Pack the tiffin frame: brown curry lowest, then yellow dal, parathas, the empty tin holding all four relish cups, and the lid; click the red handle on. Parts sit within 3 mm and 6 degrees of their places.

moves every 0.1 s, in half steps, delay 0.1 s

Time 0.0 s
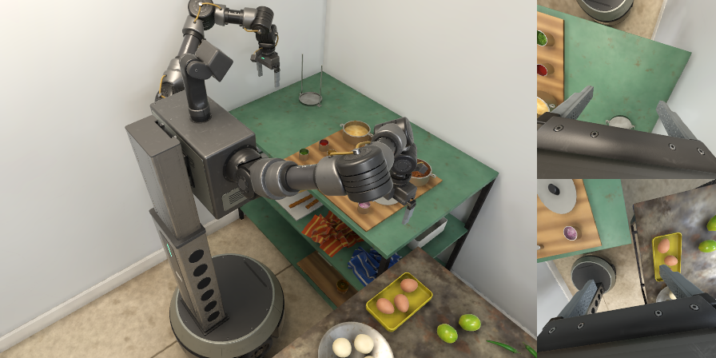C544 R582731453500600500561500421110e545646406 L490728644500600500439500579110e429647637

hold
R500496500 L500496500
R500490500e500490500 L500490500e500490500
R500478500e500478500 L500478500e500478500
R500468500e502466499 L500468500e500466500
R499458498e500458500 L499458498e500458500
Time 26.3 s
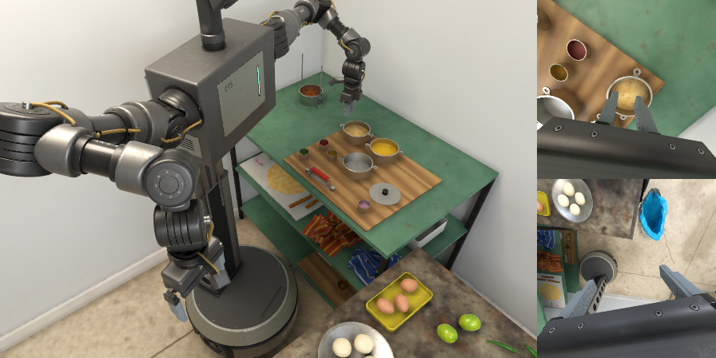C544 R460674353500600500448500415110e403589371 L578754611500600501554499584028e538647643

Re500500500 L565522397497490500500e608504426
L566522399499490498500
L562524397500488500500
L566522399500488500500
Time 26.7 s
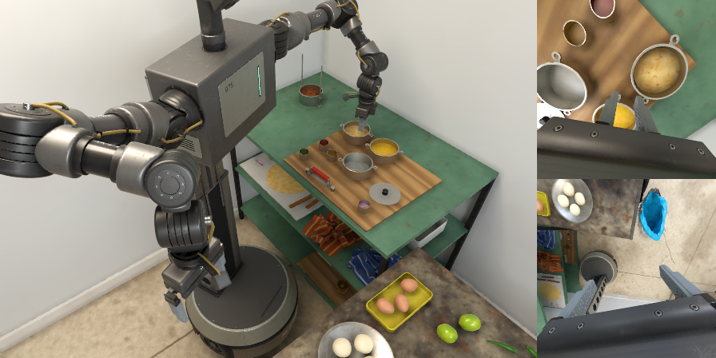C544 R460674353500600500448500415110e403589371 L590759590500600500548500588028e561646628

L563520401500488500500
L561518406499490498500
L552516419499492498500
L539512443499494498500
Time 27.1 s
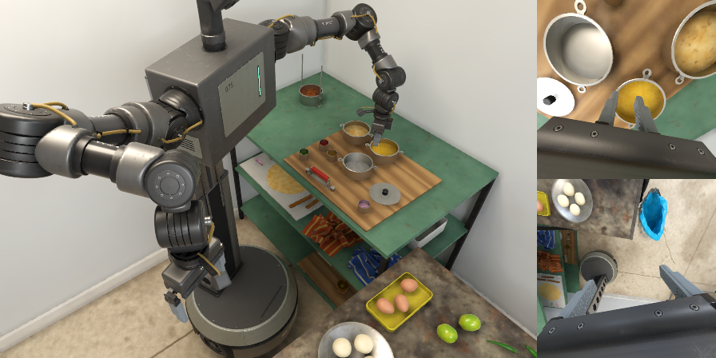C544 R460675353500600500448500415110e403589371 L602763571500600500541500591028e575651610

L522506468
L510502487500498500500
hold
hold
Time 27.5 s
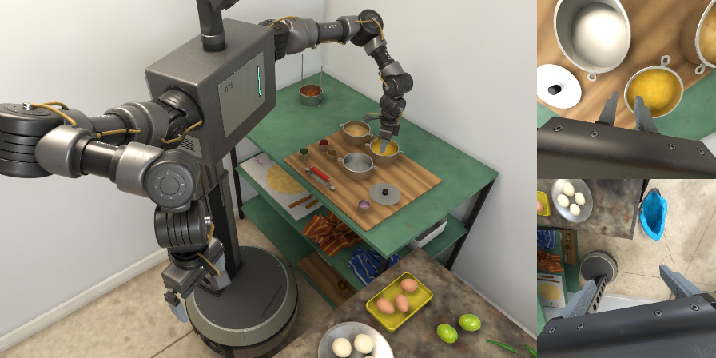C544 R460675353500600500448500415110e403589371 L606764565500600500539500592028e580653602

hold
L498518501
L498538501e505516485
L498552501e507524478
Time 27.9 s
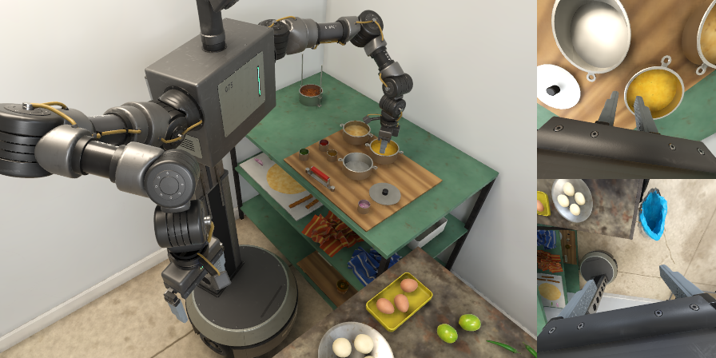C544 R460675353500600500448500415110e403589371 L606766565500600500539500592028e580653601

L500552500
L500544500
L500534500
L499520498
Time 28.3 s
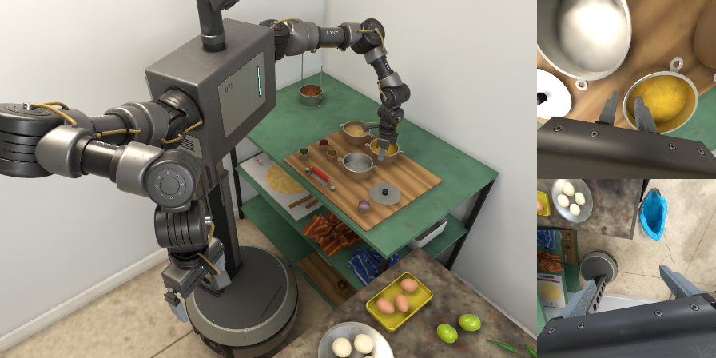C544 R460675353500600500448500415110e403589371 L606776565500600500539500592028e581659597

hold
hold
L500498500500500500472
hold
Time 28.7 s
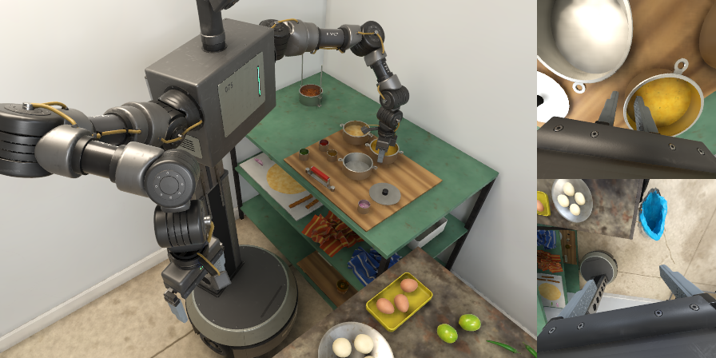C544 R460674353500600500448500415110e403589371 L606777565500600500539500592028e581660596

hold
hold
hold
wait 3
L500478500
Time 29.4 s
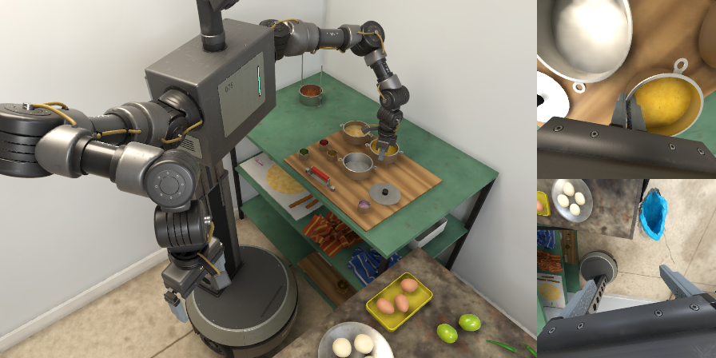C544 R460675353500600500448500415110e403589371 L606777565500600500539500592004e581660596

L498454504
L492424515500504500500
L479406531502508499500
L463408555502510499500e458444580
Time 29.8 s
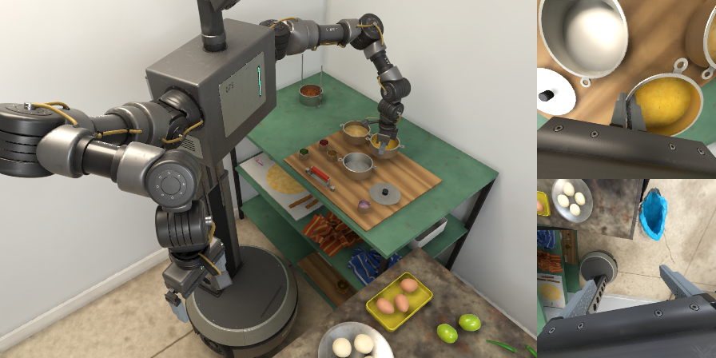C544 R460675353500600500448500415110e403589371 L605768567500600499540501591004e580656601

L448422578500512500500e442452592
L440438593500512500500e427466596
L438444597500512500500e413476598
L437444596500512500500
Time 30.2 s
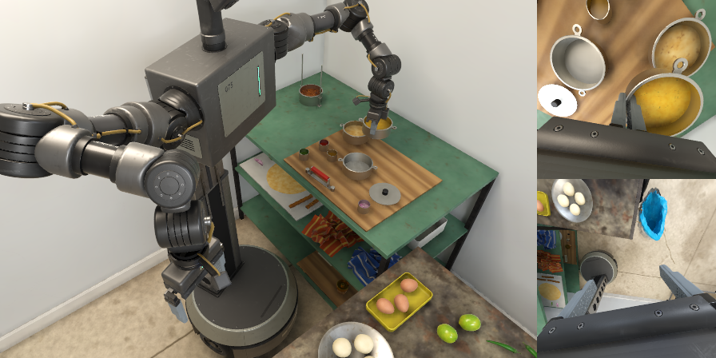C544 R460675353500600500448500415110e403589371 L596753582500600499547500588004e569646619

L437444596501512502500
L436444594503512500500
L439442594503512500500
L437444596502514499500
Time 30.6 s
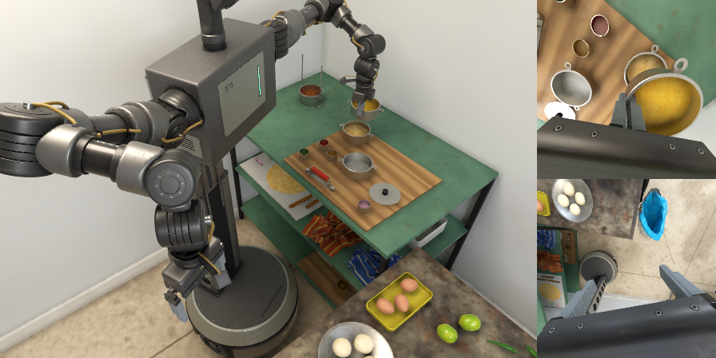C544 R460674353500600500448500415110e403589371 L584742601500600499555500584004e549643637

L437444596500512500500
Re498500501 L437446596500512500500e393470538
Re498500501 L439444594503512500500e404444529
L439442594503512500500e409424520
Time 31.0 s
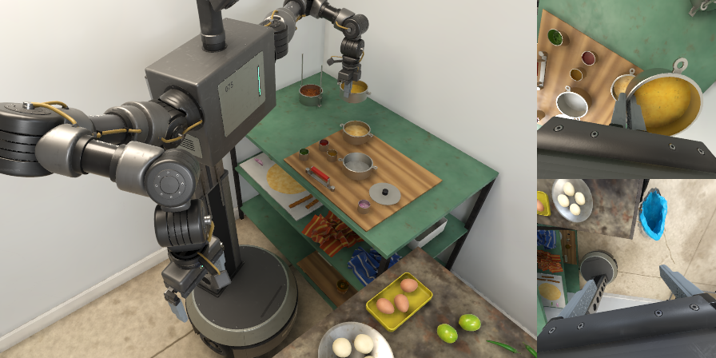C544 R460674353500600500448500415110e403589371 L572732620500600499562501579004e526642648

L440442593503512500500e411424513
L439444594502512499500e415426505
L438448597502512499500e422430498
L435462603502512499500
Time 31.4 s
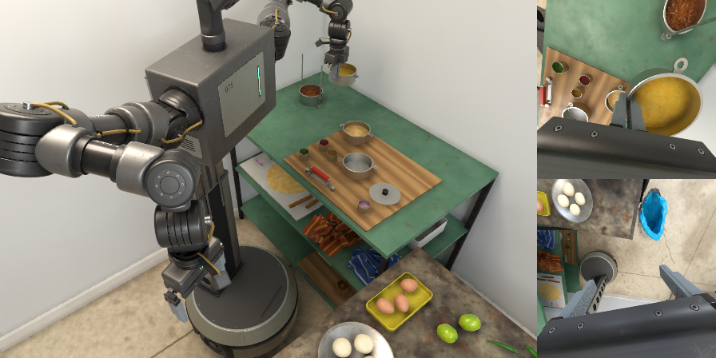C544 R460674353500600500448500415110e403589371 L561721638500600499568501573004e509628651

L434478604502512499500
L432490605502512499500
L432496605503512500500
L430498607503512500500
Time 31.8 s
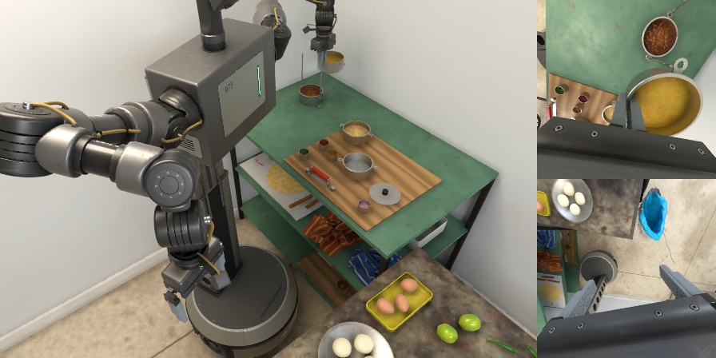C544 R460674353500600500448500415110e403589371 L548717659500600499574501567004e496619651

L431498604503512500500
L434496598502510499500e477500498
L442496586502510499500
L456496566502508499500
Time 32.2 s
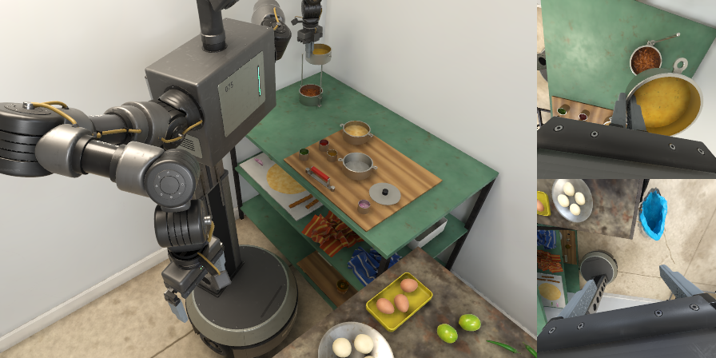C544 R460674353500600500448500415110e403589371 L536717679500600499579501561004e490617650

L471498546503506500500
L485498523
hold
hold
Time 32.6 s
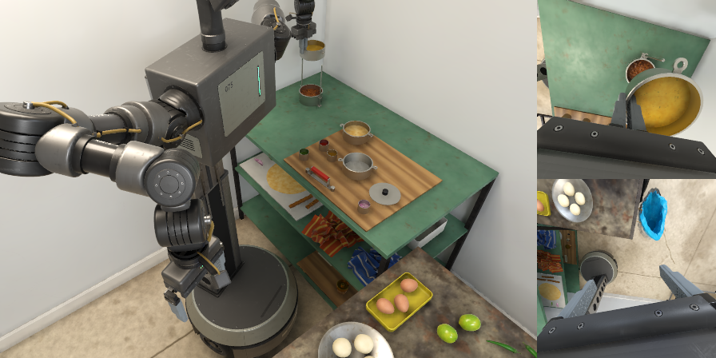C544 R460674353500600500448500415110e403589371 L531717687500600499581501558004e490618650

hold
hold
hold
L500520500503500497500
L500544500
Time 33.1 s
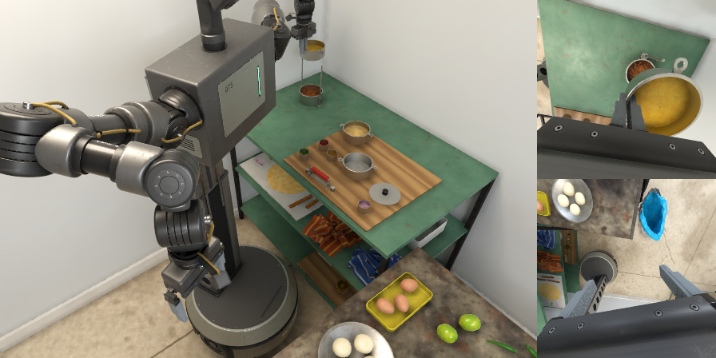C544 R460674353500600500448500415110e403589371 L531717687500600499581501558004e490618650

L502558499
L500556500
L500544500
L500534500
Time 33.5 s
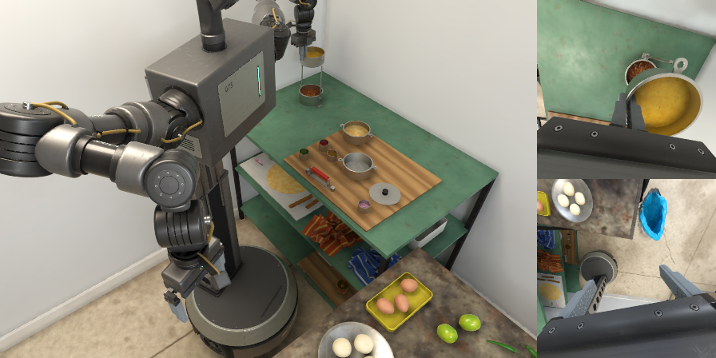C544 R460674353500600500448500415110e403589371 L531727687500600500581500558004e491624651

L502526499502502496500
L499528498
L497538500502500499500
L500552500
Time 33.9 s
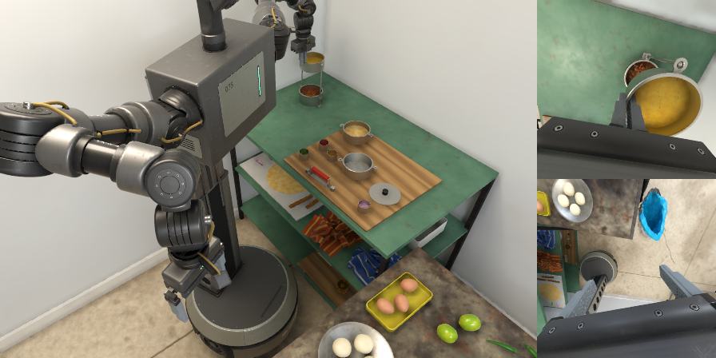C544 R460674353500600500448500415110e403589371 L531734687501600501582499558004e491629652

L503570500
L503582500
L500588500
L499586498
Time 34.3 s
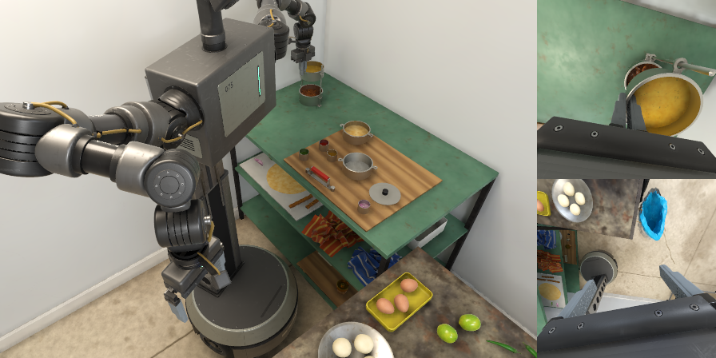C544 R460674353500600500448500415110e403589371 L531747687501600500581499558004e495638653

L499574498e509572498
L500558500e500566494
L500540500e496556495
L500526500
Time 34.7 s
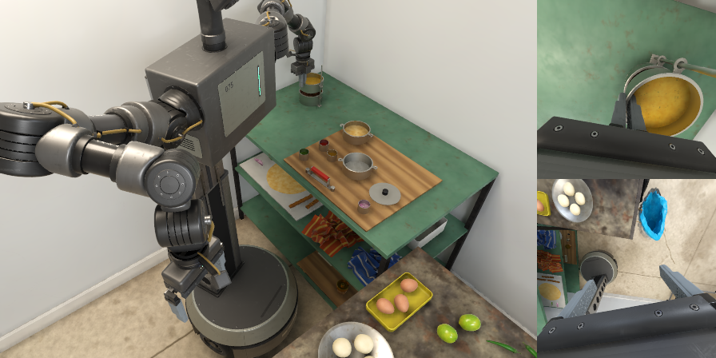C544 R460674353500600500448500415110e403589371 L531763687501600500581499558004e498652652

L499512498
hold
L499498498
hold
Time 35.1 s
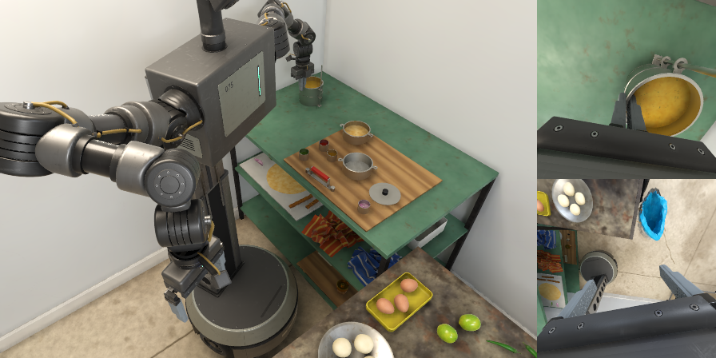C544 R460674353500600500448500415110e403589371 L531766687501600501581499558004e498656651

hold
L500500500500500500520
hold
hold
hold
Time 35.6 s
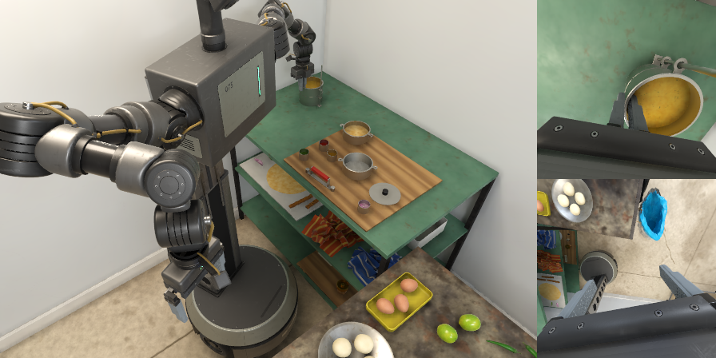C544 R460674353500600500448500415110e403589371 L531766687500600501581499558016e498656651

hold
hold
L500488500
L500466500
L502436499500498500504
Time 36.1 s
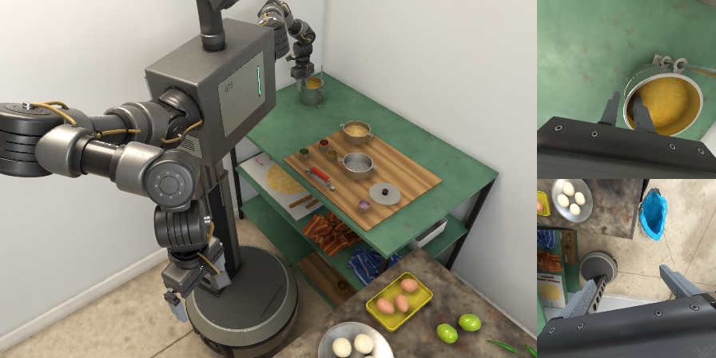C544 R460674353500600500448500415110e403589371 L531766687501600501581499558024e498656651

L502408496
L509400482500494500500
L523410459500490500500
L539438432499488498500
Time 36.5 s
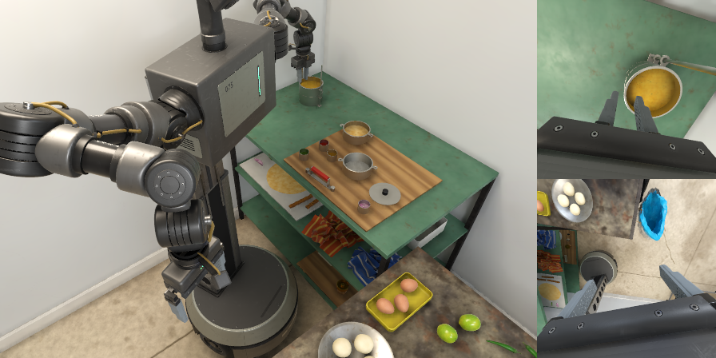C544 R460674353500600500448500415110e403589371 L531751686501600501580499560028e493644653

L552468413497490500500
L560492401498490501500e510510502
L564506396498490501500
L562514397500490500500
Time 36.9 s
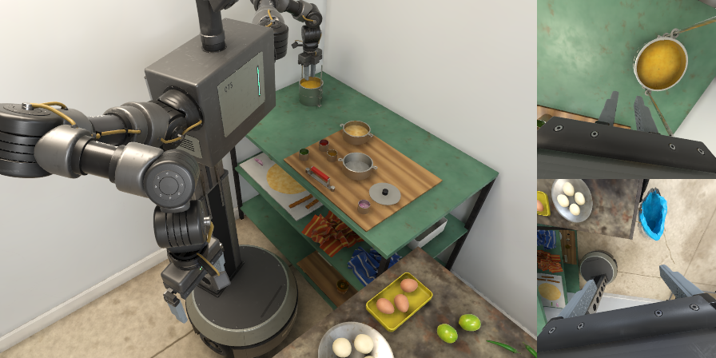C544 R460675353500600500448500415110e403589371 L540742671501600501576499565028e491639653

L558522401500490500500
L558528401500490500500
L558534401497490500500
L559534400497490500500e571532494
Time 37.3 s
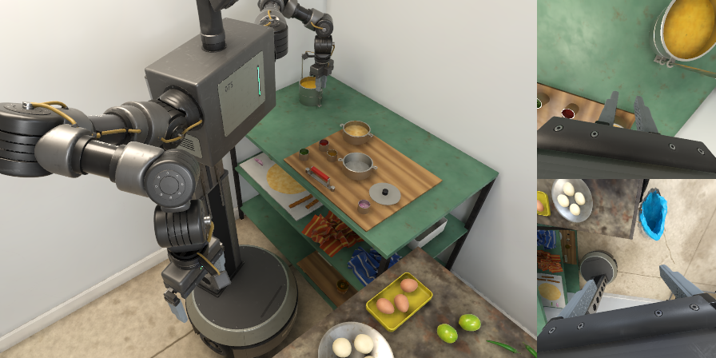C544 R460675353500600500448500415110e403589371 L551746651501600501571499571028e500644653

L559534400497490500500e580532489
L557534404500490500500e589526484
L557534404500490500500
L557534404500490500500e623492469
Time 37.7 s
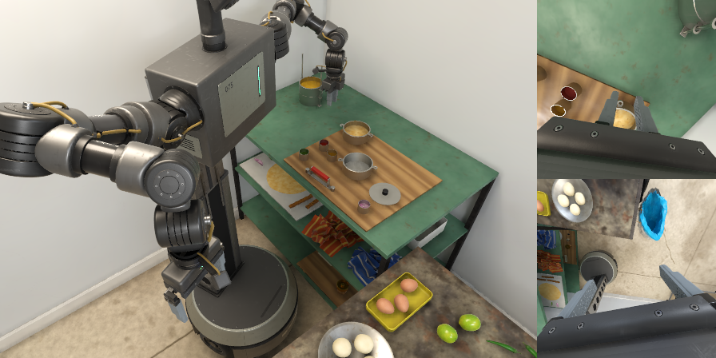C544 R460674353500600500448500415110e403589371 L562753631501600500566499575028e515649651

L557532404500490500500e644472453
L556532405498490501500e644470443
L551530409498492501500
L543526424497492500500
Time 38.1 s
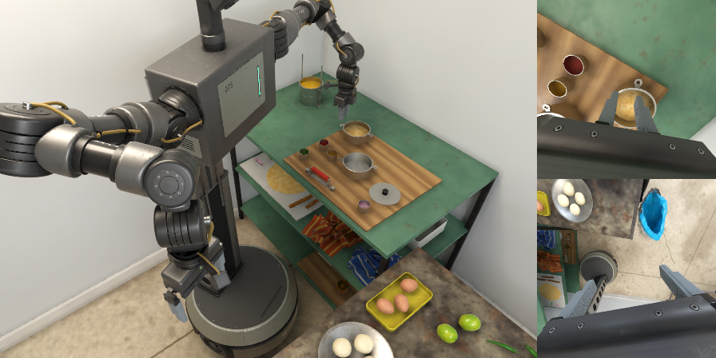C544 R460674353500600500448500415110e403589371 L573760613500600501561499579028e541646641

L531518444499494498500e559506458
L517512467e532510473
L507504486e511508491
hold
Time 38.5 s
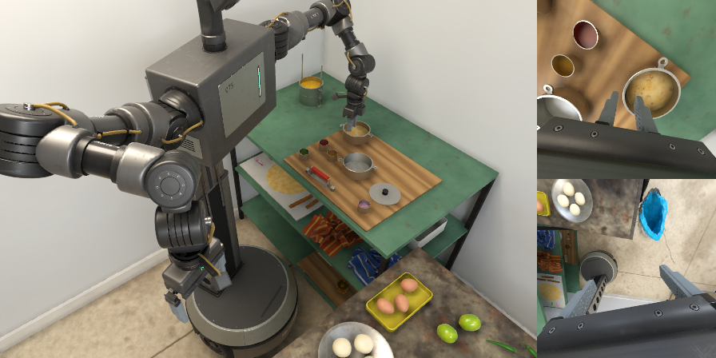C544 R460675353500600500448500415110e403589371 L579764600500600500557500582028e555647632

hold
hold
L502518499
L502536499
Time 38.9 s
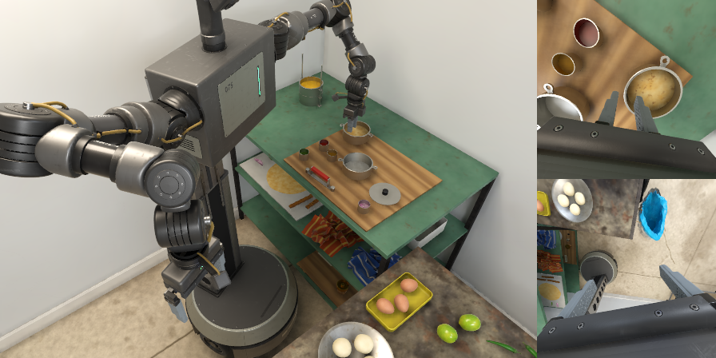C544 R460674353500600500448500415110e403589371 L579764600500600500557500582028e555647632

L500550500e523524478
L500552500e519532479
L500546500
L500534500
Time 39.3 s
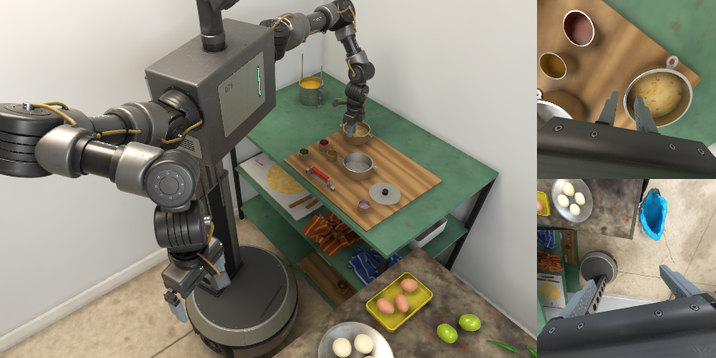C544 R460674353500600500448500415110e403589371 L580772600500600500557500582028e559651628

L500518500
hold
hold
L500500500498500501472
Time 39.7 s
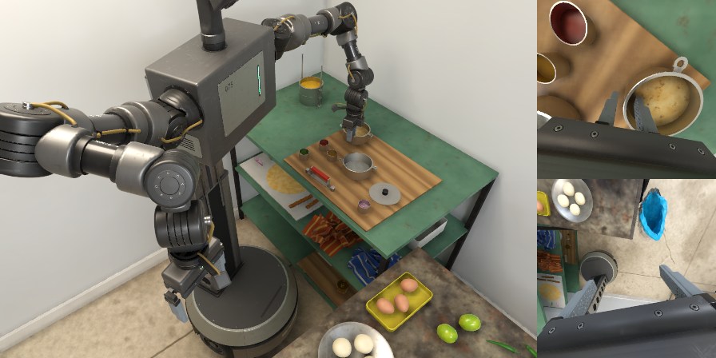C544 R460675353500600500448500415110e403589371 L579777600500600500557500582028e561654626

L500500500
hold
hold
hold
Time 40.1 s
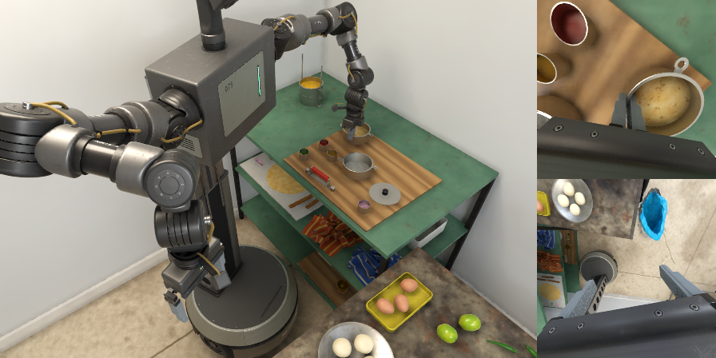C544 R460675353500600500448500415110e403589371 L579777600500600500557500582005e561654626

hold
hold
L500500500500500500500
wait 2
L498478501
L497454505
L487428524502502499500
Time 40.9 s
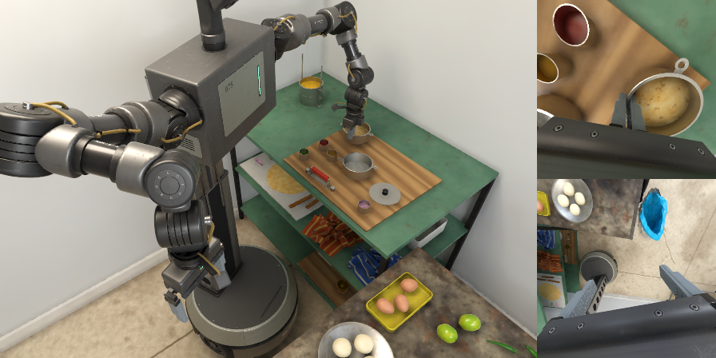C544 R460675353500600500448500415110e403589371 L579775600500600499557501582004e560653627

L474412543502506499500
L463406561500508500500
L457406570500510500500e394452564
L454410576500510500500e389460558
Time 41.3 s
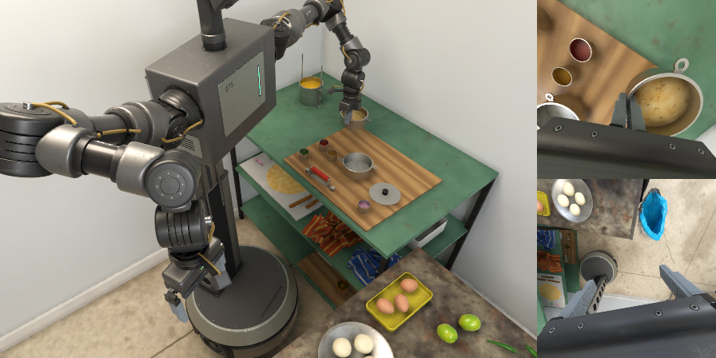C544 R460675353500600500448500415110e403589371 L574758609500600499560501580004e548644638

L454410576503510500500e384464549
L456410574503510500500
L456410574502510499500
L456408577500510500500
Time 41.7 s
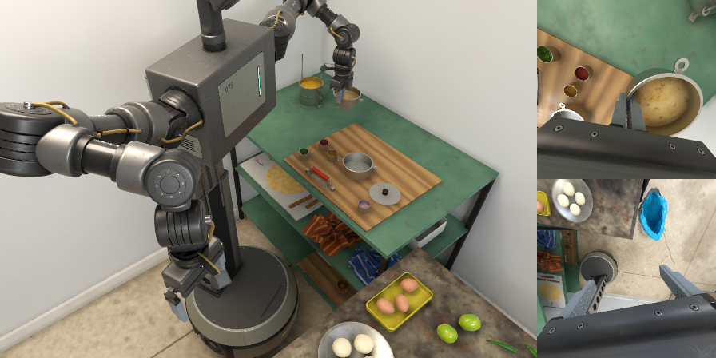C544 R460674353500600500448500415110e403589371 L566741624500600500566500575004e526637648

L454410576500510500500
L454412576503510500500
L454416579503510500500e419456501
L450436587502510499500e422466498
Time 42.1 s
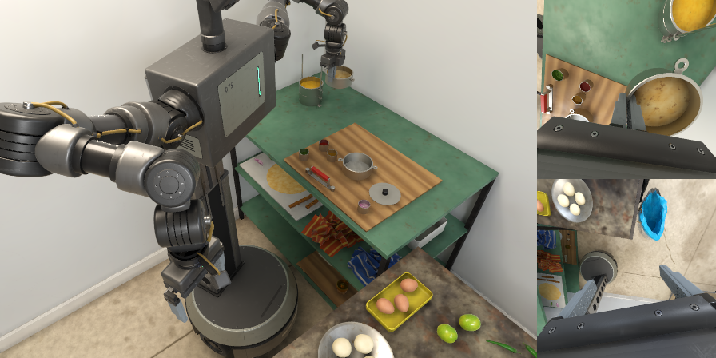C544 R460674353500600500448500415110e403589371 L557724639500600500571500570004e507627651

L445462596500510500500e434474496
L438484606502510499500
L437494608502508499500
L435498608502508499500
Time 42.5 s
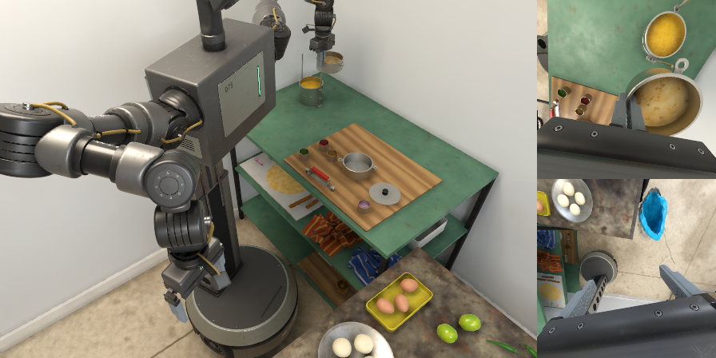C544 R460675353500600500448500415110e403589371 L547717658500600499576501565004e494621651

L436498607503510500500
L440498599503510500500
L448498587503508500500
L461498568502506499500
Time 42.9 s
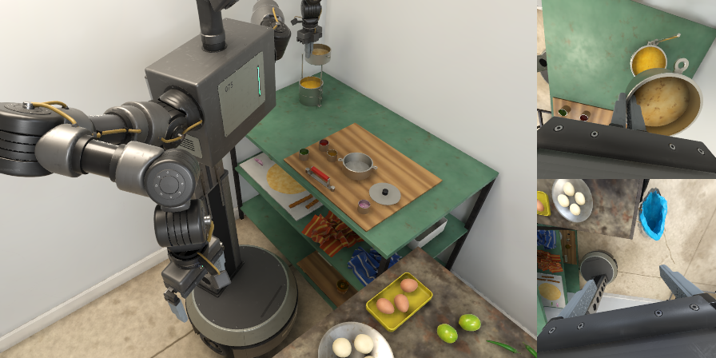C544 R460674353500600500448500415110e403589371 L535717678500600499580501561004e489619650

L472496547
L487496524502502499500
hold
hold
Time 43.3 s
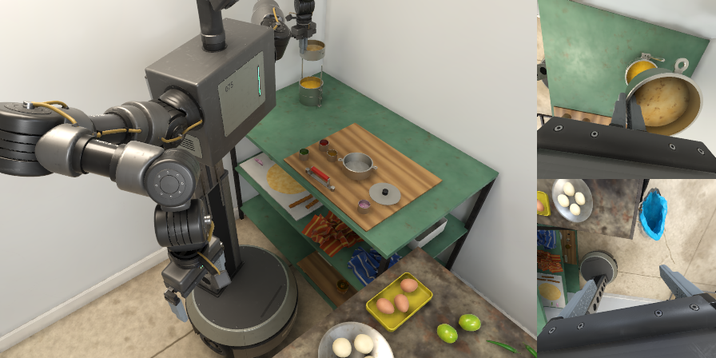C544 R460674353500600500448500415110e403589371 L531717687500600499581501559004e489619650

hold
L500498497502500499500
L500502500
L500522500
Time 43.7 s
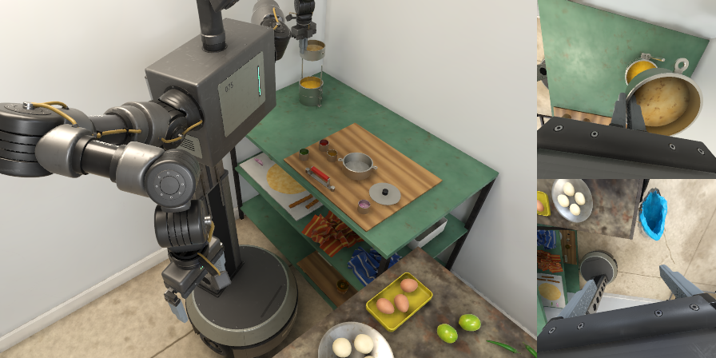C544 R460674353500600500448500415110e403589371 L531717687500600500581500559004e489619650

L500542500503498497500
L502554499
L502552499e498542507
L502544499
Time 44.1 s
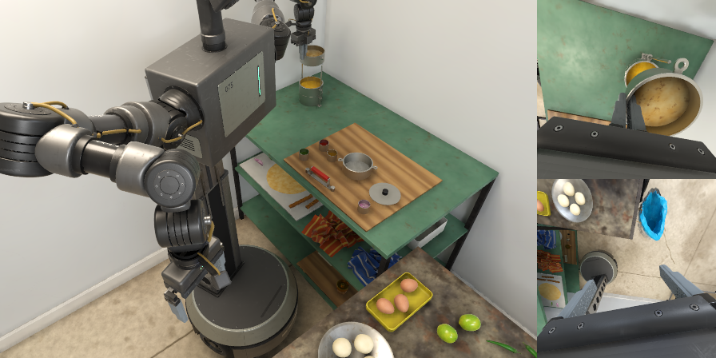C544 R460674353500600500448500415110e403589371 L531725687500600501580499559004e489623651

L500534500500498497500
L499528498
L499526498
L499534498
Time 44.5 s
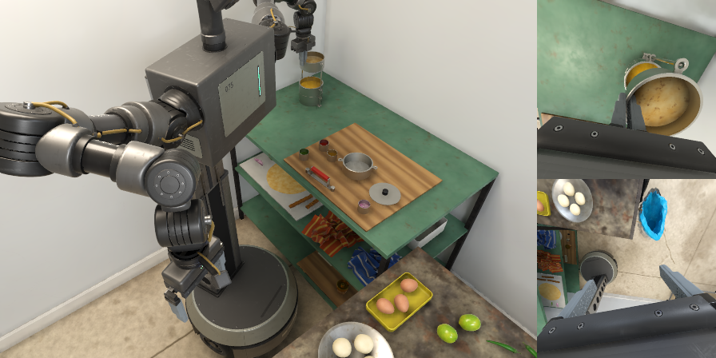C544 R460674353500600500448500415110e403589371 L531733687501600500580499560004e490630652

L500546500
L502562499
L501572502
L500568500
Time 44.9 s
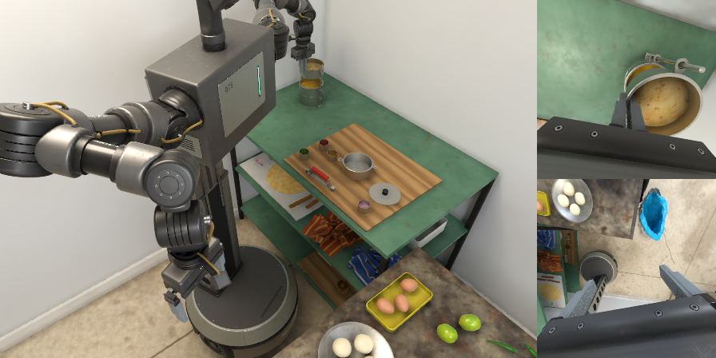C544 R460674353500600500448500415110e403589371 L531743687501600500580499560004e492636653

L500554500
L499538498
L500524500
L500510500
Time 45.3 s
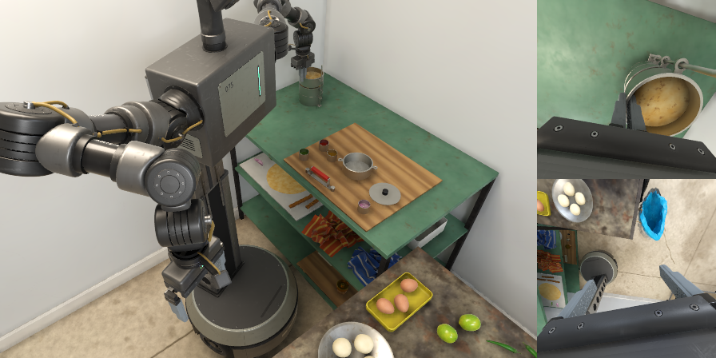C544 R460674353500600500448500415110e403589371 L531754687501600500580499560004e494644653

hold
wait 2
L500500500500500500520
hold
hold
